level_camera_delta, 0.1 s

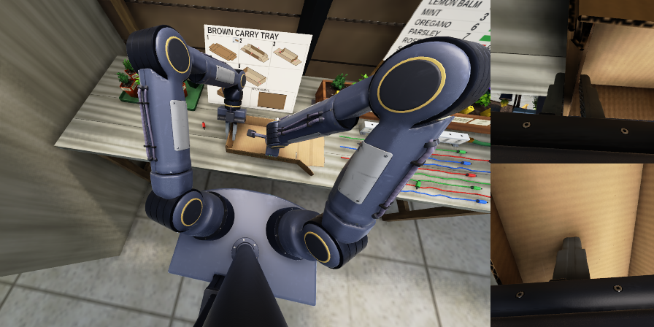R 114 627 353, 7 93 36, 17 -37 91, 0. L -63 608 384, -10 80 -59, 98 -1 -18, 17. Base. Camera 642, 0 92 39, 100 0 0

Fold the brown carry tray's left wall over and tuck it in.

R499514501498500501500 L499498501498500502492 B500500500
